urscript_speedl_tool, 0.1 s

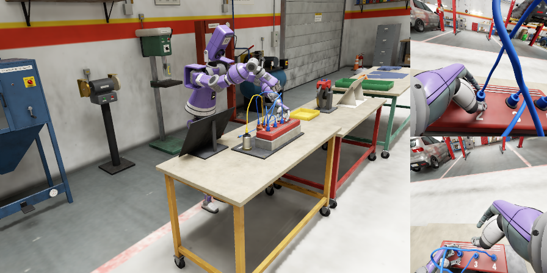R 419 394 1807, 39 76 52, 60 22 -77, 15, tips 15 26 124, 15 67 125, 6 43 74, -10 41 66. L 500 646 1935, -30 74 -60, -88 1 47, 21, tips 15 -22 125, 16 -71 125, 7 -43 74, -10 -40 66. Base. Camera 791, -2 35 93, 100 7 0

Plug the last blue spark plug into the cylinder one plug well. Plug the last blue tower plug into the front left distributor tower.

speedl(in_tool([-0.006, 0.002, 0.007, 0.00, 0.00, 0.00]), a=5) # right
rq_move(215) # right
set_thumb([0.000, 0.000, 0.000]) # right
set_index([0.000, 0.000, 0.000]) # right
set_middle([0.000, 0.000, 0.000]) # right
set_ring([0.000, 0.000, 0.000]) # right
speedl(in_tool([0.011, 0.003, -0.058, 0.00, 0.00, 0.00]), a=5) # left
rq_move(200) # left
set_thumb([0.000, 0.000, 0.000]) # left
set_index([0.000, 0.000, 0.000]) # left
set_middle([0.000, 0.000, 0.000]) # left
set_ring([0.000, 0.000, 0.000]) # left
set_base([0.000, 0.000, 0.00])
